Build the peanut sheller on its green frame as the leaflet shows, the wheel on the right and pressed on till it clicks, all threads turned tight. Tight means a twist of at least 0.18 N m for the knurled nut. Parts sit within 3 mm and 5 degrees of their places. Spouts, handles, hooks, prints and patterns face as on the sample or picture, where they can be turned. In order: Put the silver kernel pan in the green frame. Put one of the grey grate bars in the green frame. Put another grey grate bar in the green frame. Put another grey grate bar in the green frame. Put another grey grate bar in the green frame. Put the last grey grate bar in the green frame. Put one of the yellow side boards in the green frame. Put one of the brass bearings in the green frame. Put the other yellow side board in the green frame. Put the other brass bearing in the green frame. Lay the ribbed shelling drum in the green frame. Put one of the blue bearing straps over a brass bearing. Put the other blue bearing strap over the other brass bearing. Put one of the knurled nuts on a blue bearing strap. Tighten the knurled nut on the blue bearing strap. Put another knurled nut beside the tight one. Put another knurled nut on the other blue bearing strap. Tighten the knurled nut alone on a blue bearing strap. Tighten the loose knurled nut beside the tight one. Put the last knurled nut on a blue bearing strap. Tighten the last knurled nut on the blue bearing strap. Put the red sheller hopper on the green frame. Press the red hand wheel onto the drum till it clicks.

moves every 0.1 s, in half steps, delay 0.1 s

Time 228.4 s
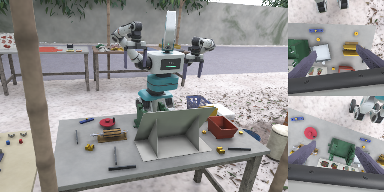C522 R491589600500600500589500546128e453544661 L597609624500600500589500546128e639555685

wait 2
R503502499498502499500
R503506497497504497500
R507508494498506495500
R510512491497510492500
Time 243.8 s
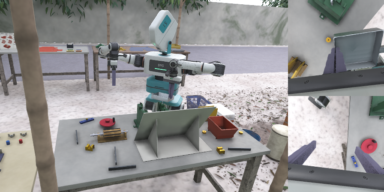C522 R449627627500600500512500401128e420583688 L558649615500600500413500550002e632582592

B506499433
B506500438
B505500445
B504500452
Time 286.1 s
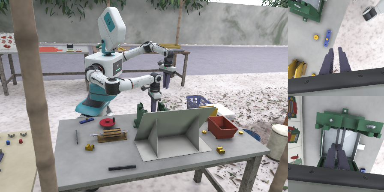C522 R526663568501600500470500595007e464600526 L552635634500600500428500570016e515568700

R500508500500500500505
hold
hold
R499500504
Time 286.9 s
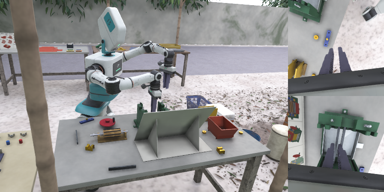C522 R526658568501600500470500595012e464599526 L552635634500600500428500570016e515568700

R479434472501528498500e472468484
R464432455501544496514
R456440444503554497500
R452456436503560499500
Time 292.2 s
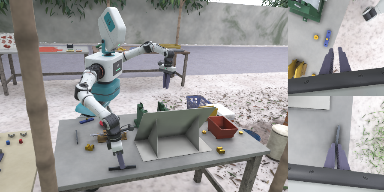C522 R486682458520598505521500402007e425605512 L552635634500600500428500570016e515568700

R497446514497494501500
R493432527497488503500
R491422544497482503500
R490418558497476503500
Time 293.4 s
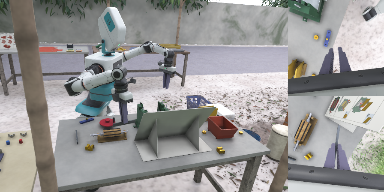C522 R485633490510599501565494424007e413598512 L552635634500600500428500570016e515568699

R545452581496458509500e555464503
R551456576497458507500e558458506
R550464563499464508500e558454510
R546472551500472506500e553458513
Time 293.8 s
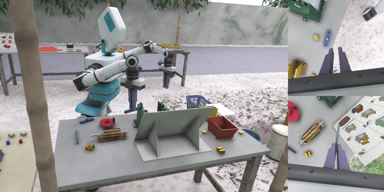C522 R495622508503600500586498449007e425591513 L552635634500600500428500570016e515568700

R535480536499480502500e537472510
R523486522499486502500e522480509
R512492509e513490505
hold
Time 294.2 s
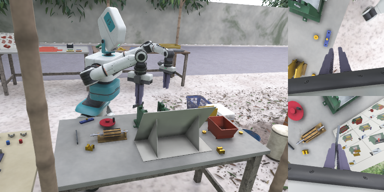C522 R502618515500600500592500462007e434584515 L552635634500600500428500570016e515568700

hold
hold
R500500500
hold
B500500507
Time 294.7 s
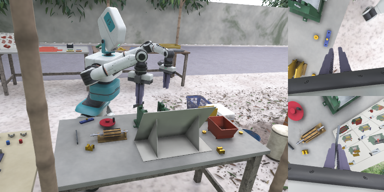C522 R502618515500600500592500461007e435584516 L552635634500600500428500570016e515568700

B500500520
R501498503 B500500535
R503498503 L501500503 B500500547
B500500557
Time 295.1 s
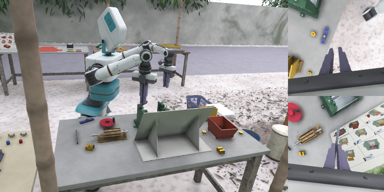C522 R510619520500600500594500467007e442584517 L552635641500600500424500566016e512568705

L499500502 B500500565
R501498503 L499500502 B500500570
B500500571
L499500502 B500500570
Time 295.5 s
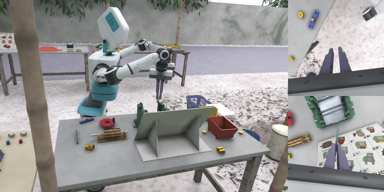C522 R534619540500600500599500486007e469583524 L552635668500600500413500550016e500568722

B500500566
B500500558
B500500549
R499500497 L501500498 B500500537
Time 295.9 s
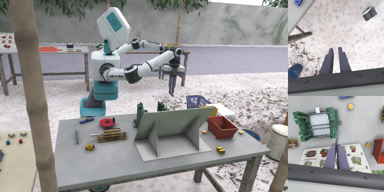C522 R555618566500600499600500506007e494583537 L546635694500600500405500531016e484568737

B500500524
R499500497 L499500497 B500500510
R498498495 L500498496 B505500501
B515500499
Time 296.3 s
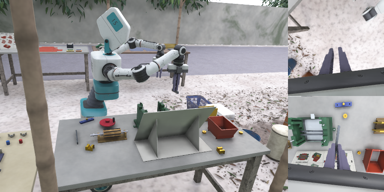C522 R561619577500600499599500515007e503583543 L542635704500600500403500523016e477568742

B527500500
R505502504 B538500500
B548500500
L502502501 B555500500
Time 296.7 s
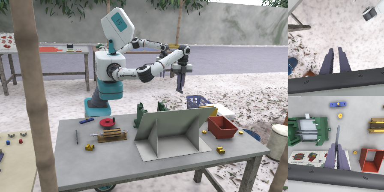C522 R571618579500600500599500514007e512584545 L552635707500600500403500523016e487568745

B559500500
B562500500
B564500500
B562500499
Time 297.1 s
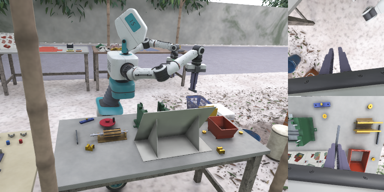C522 R596618588500600500599500514007e537584554 L577635715500600500403500523016e512568753

B558500499
B553500500
B546500500
B536500500
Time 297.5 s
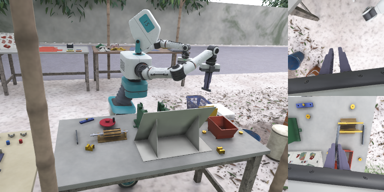C522 R621619596500600500599500514007e562584562 L602635723500600500403500523016e538568761

B525500500
B514500500
B505500499
B500500495
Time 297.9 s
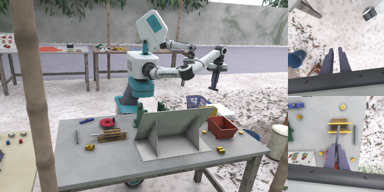C522 R633619600500600500599500514007e574584566 L614635727500600500403500523016e549568765

B499500487
B500500479
B500500472
L501500498 B500500465
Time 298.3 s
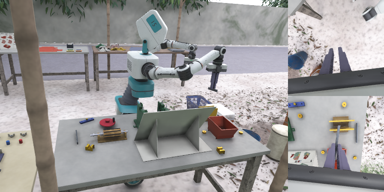C522 R629618594500600500599500510007e570584563 L616635722500600500404500527016e552568763

R498498499 B501500458
R499500497 B501500452
R499500497 B500500447
B500500441
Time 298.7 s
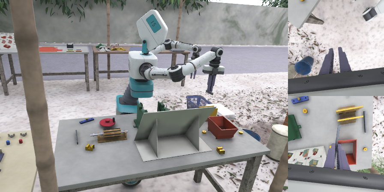C522 R618619577500600500600500498007e555584554 L621635706500600500408500539016e563568754

B500500436
L501500498 B500500431
B500500428
B500500425
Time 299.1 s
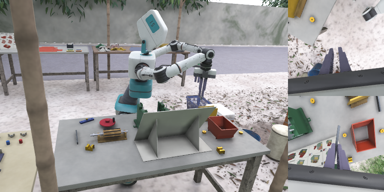C522 R596619554500600500598500478007e530584544 L625635680500600500417500556016e578568738

B500500422
B500500420
R498498499 B500500420
B500500420
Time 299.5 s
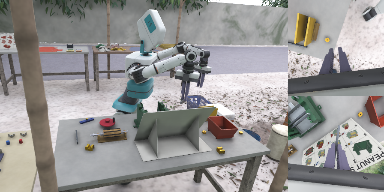C522 R564619533500600500589500455007e497584538 L622635648500600500433500575016e590568716

B500500419
B500500420
B500500422
B500500425
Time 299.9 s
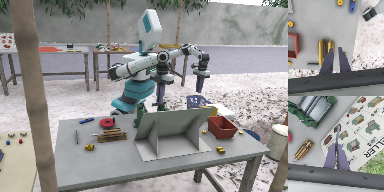C522 R527618519500600500575500434007e463584542 L611635616500600500454500589016e598568690

B500500428
B500500432
R502500501 B500500436
B500500441
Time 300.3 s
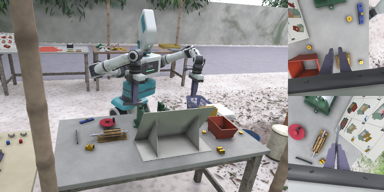C522 R491618516500600500559500419007e433584552 L595635591500600500475500597016e598568666

B500500446
B500500452
B500500458
R502498501 L502500501 B500500465
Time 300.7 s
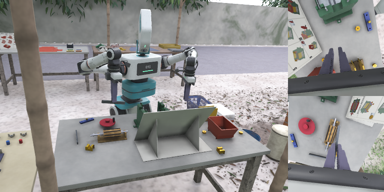C522 R464619518500600500544500410007e413584563 L579635575500600500492500600016e595568648

B500500472
L502500501 B500500479
B500500487
R503498499 L501500503 B500500494
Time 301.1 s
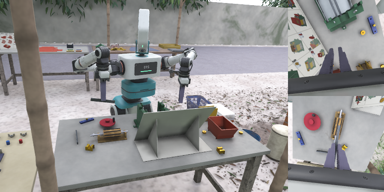C522 R450619521500600500536500407007e404584571 L570635567500600500501500600016e593568639

hold
hold
hold
L500500500
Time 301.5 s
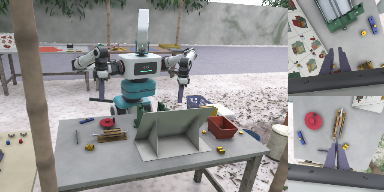C522 R448618522500600500535500406007e403584572 L569635567500600500502500600016e593568638

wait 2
R513502510 L513504505500504500510
R529504520501500498500 L528508511500510500500
R549506535501500496500 L549514517500518500500
R563508547502502494500 L564518523500524500500
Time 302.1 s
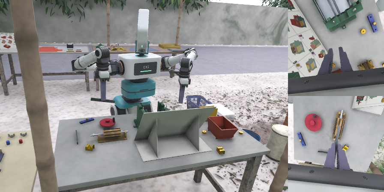C522 R451619524500600500535500406007e403584572 L572636568500600500506500600026e595568640

R577512556503502493500 L579522529500528500500
R585514562503502493500 L589526531500532500500e548516541
R587514563503502493500 L592528533500534500500e546516542
R589514563503502493500 L590526534500534500500e543520539
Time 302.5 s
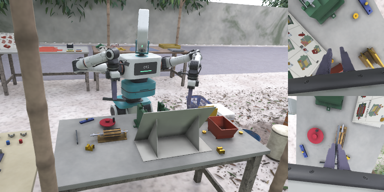C522 R467622536504600501533500406007e405584570 L589641574500600499527500596026e606572648

R589514563503502493500 L591526532500534500500e538522539
R589514563503500493500e531486487 L592526533501534498500e535522537
R587512563504500491500e536484486 L594526533501534498500e531524536
R587512563504502491500e541486484 L592526535500534500500e528522533
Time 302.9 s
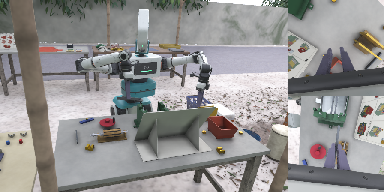C522 R487626550509600503532500405007e412582567 L609647582500600500552500586026e614577657

R589514563503502493500 L590528534500534500500
R589514563501502492500 L591526532501534498500
R588514561501502492500 L592526533501534498500
R584516559503502493500 L591526532500534500500
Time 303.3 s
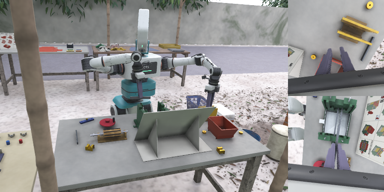C522 R506629565515599504531500405007e423579563 L630653590500600500572500569026e620583664

R567526548503500493500e549494490 L592528533500534500500e509520510
R547536534502500494500 L592528533501534498500e505518504
R524536516 L589526531501534498500e502524501
R507528503 L585528530501534498500e499526491
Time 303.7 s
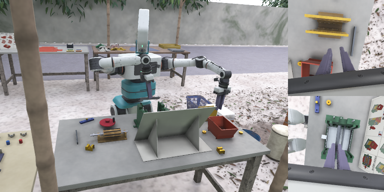C522 R521635576519598506530500405007e434578561 L650659597499600500587501548026e622588667

R501516498 L566536522499526497500
L542542513499516497500
L521538506501508498500
L506530502
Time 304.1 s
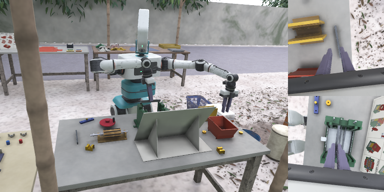C522 R522639577520598506530500404007e435580560 L665667603500600500595500531026e622594664

L500516500
hold
hold
R502504501499500502500 L500512506500496500500
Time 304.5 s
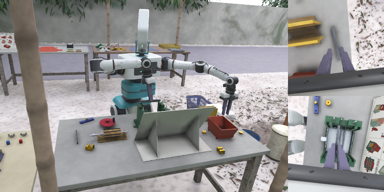C522 R522639576520598506530500405007e435579560 L666671603500600500596500530026e622596664

R506510502498500506500 L499526513500492500500
R511518504496500509500 L502542512500492500500
R511522504496500509500 L501548507
R507526503 L501542503
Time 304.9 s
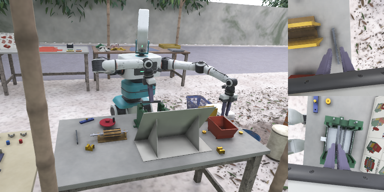C522 R523641577516599505530500405007e439579560 L666677605500600500594500534026e623598666

R504528501 L500528500498500499474
R506518502 L498514499
R508508501
R506510502501500496500
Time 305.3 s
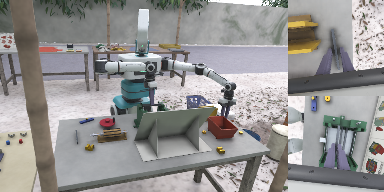C522 R525647578514599504530500405007e442581559 L666683605500600500594500534020e623602666

R500516500503500493500
R502510501503500493500
R502502501
hold
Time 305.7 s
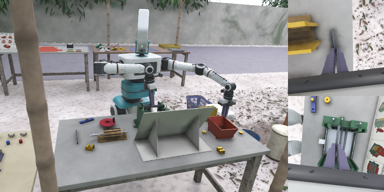C522 R525649578517598505530500404007e440583558 L666683605501600500594500534007e623602666

hold
R500512500501500496500
R497528501500500494500
R497538501
R498540499
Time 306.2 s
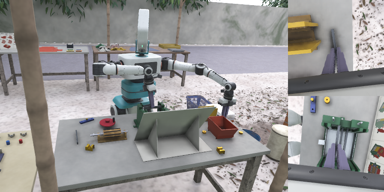C522 R525653578520598506530500404007e438585558 L666683606500600500594500534007e623602666

R500536500
R500532500
R500522500e503506499
R500514500
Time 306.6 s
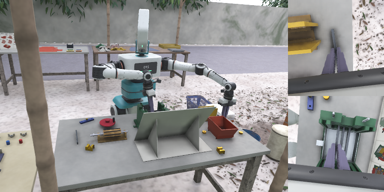C522 R525661578520598506530500404007e438589557 L666683606500600500594500534007e623602666

R500506500
hold
hold
R497506501502500501510
R497506501502500501505
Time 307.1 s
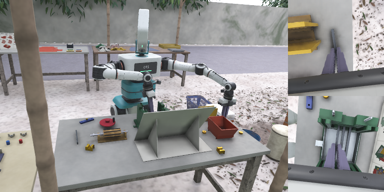C522 R525662578520598505530499404007e439589557 L666683606500600500594500534007e623602666

hold
hold
hold
hold
R500498500 L501490498
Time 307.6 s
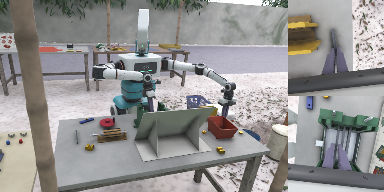C522 R525662578520598505530499404012e438589557 L666683606500600500594500534007e623602666

R500482500 L501476498
R498462499 L496454499500498500500e501470503
R496450500 L492430499
R483442493502506501500 L483414495500494500500
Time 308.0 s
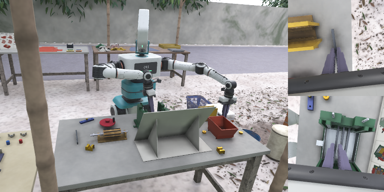C522 R525658577520598506530500404012e438588558 L666678605500600500594500535007e623599667

R460436482503516503500 L469408492501490503500
R438436471503522503514e441474519 L448414486502484501500
R423444465504528506500 L426432479500476500500
R414462461506532507500 L413452476500472500500e496464511
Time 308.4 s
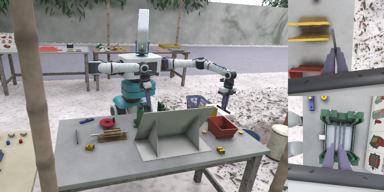C522 R517645574519598505520502402012e429582560 L659659603500600500591500542007e623589670

R409486457506534507500 L403468474499470502500e495468502
R404506455503534508500 L398478470501468503500e491478494
R404518455503534508500 L400480471499466502500e491480486
R406524456503536508500 L400480471499466502500e487478480
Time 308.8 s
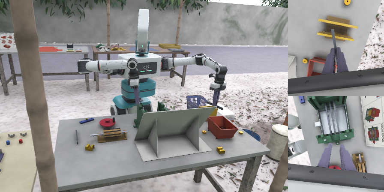C522 R497640564516599505494506400026e412584566 L638651597501600500579500562007e622582671

R406526456503536508500 L398480470499466502500e483478474
R404526455501534507500 L397480472500468500500e480478470
R406526456501534507500 L399478473500468500500e477476467
R406524456501536507500 L400480471499466502500e473476461
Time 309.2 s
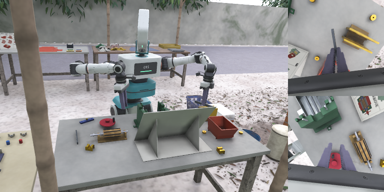C522 R476646554512599504467508406026e397591575 L615647590501600500561500580007e619577665

R406524456501536507500 L400480471499466502500e469476460
R406526456501534507500 L400480471499468502500e465478458
R406526456501534507500 L400480471499468502500e460478456
R406524456501536507500 L400480471500466500500e454478454
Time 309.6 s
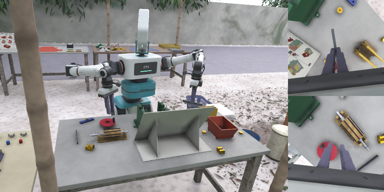C522 R455651544509600503442507419026e387597583 L593642583500600500538500592007e612572656

R406524456500536506500 L400478471500466500500e448478453
R406526456500534506500 L399480473499468502500e445478454
R406524456500534506500 L401482473499468502500e441480455
R408524457498536506500 L402482471500466500500e434484454
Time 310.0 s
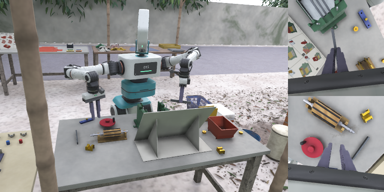C522 R434657533505600502422505438026e383600589 L570638577500600500514500599007e600567645

R408526457497536507500 L400484471500466500500e429488457
R419532461498530506500 L398486470499468502500e426490460
R441538470499522504500 L400488471497468501500
R464540481499514504500 L412498473498470499500
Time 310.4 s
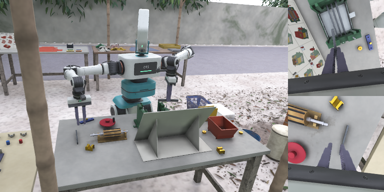C522 R414663524502600501408502460026e381602592 L548635570500600501488499599007e584564635

R486536492 L433514480500478500500
R498524499 L460526488499488502500
L484530496497494501500
L498522499
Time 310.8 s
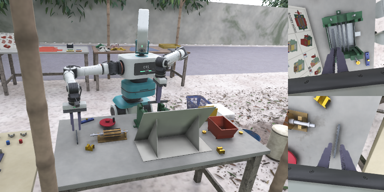C522 R409671521500600500406500466026e381602591 L532637565500600500471500596007e572566628

hold
L500500500
hold
hold
R499514497 L496506499501500496500
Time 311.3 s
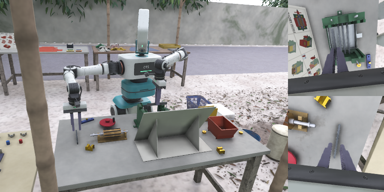C522 R409671522500600500406500466026e381602591 L532640565500600499470501595007e573567628

R498530495 L492512499502500494500
R497544497 L490516498503500493500
R498548499 L490518498504500491500
R500540500 L493526497e476508490
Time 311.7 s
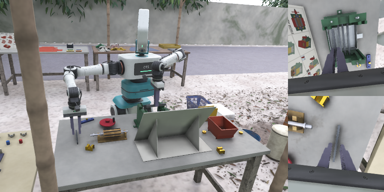C522 R409678521500600500406500466026e382602591 L530643564505600502470500595007e569568626

R500528500500500500474 L496528499499500497500
R500514500 L494518498
L493508497
L494510498499500504500
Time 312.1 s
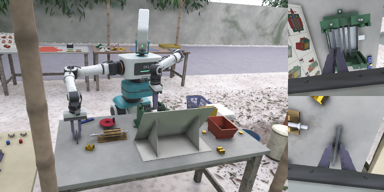C522 R409684521500600500406500466013e382602590 L529648564507600502470500595007e566570625

L498516499499500508500
hold
L497502501
hold
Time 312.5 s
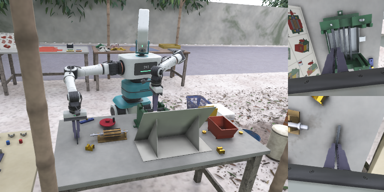C522 R409684521500600500406500466007e382602590 L529651564503600501470500595007e568572624

hold
L500514500499500504500
L502528501497500507500
L502534501
